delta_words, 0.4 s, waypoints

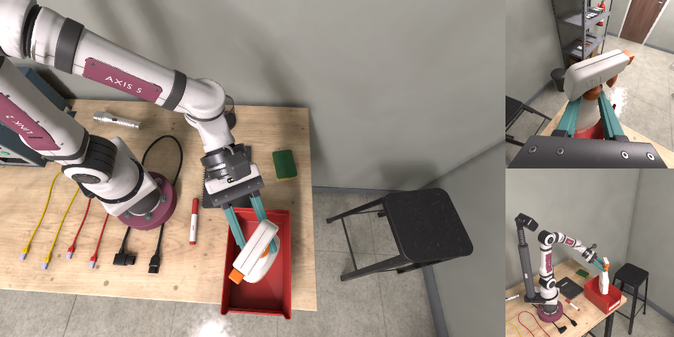R 4 412 47, 33 55 -77, -92 1 -39, 30. Camera 715, -1 91 42, 100 2 0

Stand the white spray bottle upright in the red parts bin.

R down 74 away 1 tipaway 0 close 30
